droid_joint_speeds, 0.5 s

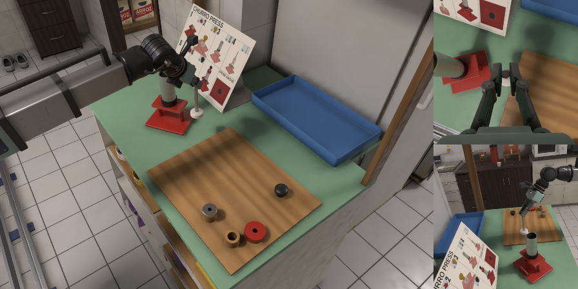R joints -2 95 108 113 15 -58 157, 864 81 244, 60 24 -77, 38 -93 0, 11. Torso joints 664. Base. Camera 415 -660 833, 41 58 -71, 81 -58 0

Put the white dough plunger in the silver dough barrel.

[-0.17, 0.25, 0.014, 0.014, 0.00, -0.24, 0.00, 1.00, 0.000, 0.000, 0.000, 0.000]
